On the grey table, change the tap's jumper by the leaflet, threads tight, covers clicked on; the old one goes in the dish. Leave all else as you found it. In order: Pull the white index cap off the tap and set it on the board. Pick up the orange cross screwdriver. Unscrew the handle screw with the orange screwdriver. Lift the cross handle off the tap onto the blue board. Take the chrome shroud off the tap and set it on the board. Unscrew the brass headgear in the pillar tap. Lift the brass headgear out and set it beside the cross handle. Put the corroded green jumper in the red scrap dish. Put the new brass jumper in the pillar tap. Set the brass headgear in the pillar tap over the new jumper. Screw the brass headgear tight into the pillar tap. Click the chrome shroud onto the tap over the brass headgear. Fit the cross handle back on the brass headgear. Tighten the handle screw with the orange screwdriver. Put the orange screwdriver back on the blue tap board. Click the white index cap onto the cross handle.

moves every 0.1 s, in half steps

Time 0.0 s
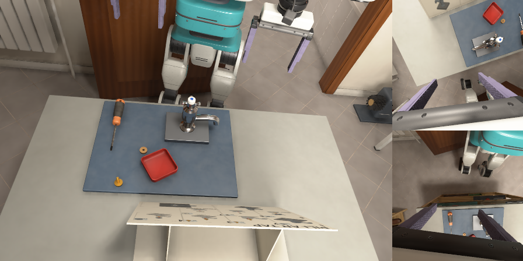C553 R471635453500600500598500482128e417580503 L570638419500600500402500518128e633588457

hold
R500502500 L500502500
Re497494499 Le502494499
Re496488498 Le504488500
Re494482499 Le506484498
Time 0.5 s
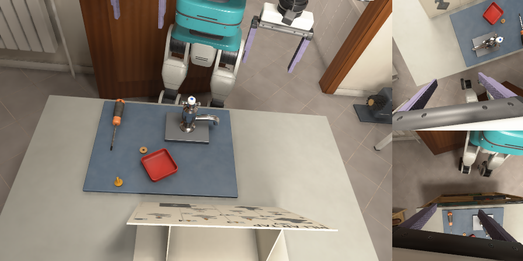C553 R471635453500600500598500481128e417579503 L570638419500600500402500518128e633587457

Re494480499 Le506482498
Re493478497 Le506478498
Re493478497 Le506480498
R500500500e496480498 L500500500e504482500
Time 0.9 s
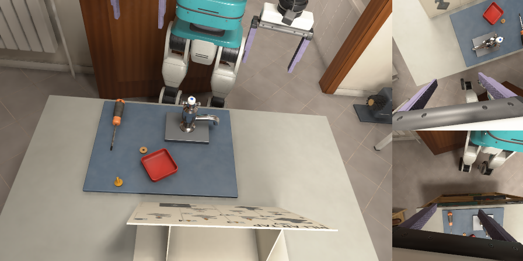C553 R471635453500600500598500482128e415574502 L570638419500600500402500518128e635582457

Re496484498 Le503486498
R500498500 L500498500
hold
hold
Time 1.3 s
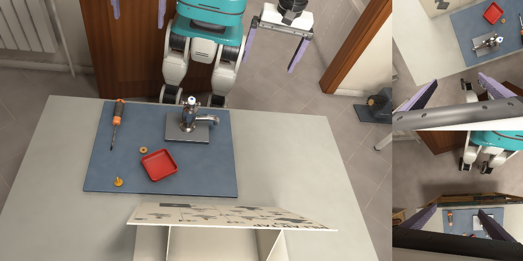C553 R471635453500600500598500481128e415572502 L570638419500600500402500518128e635581456

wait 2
L500500500
B500500499
B502500491
B506500476
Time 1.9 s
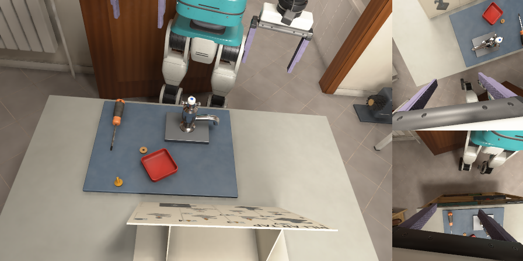C553 R471635453500600500598500481128e414572503 L569638419500600500402500519128e634581455

L497500499 B510500460
R496502498 B513499447
L497500499 B515499439
R498500501 L497500499 B515499435
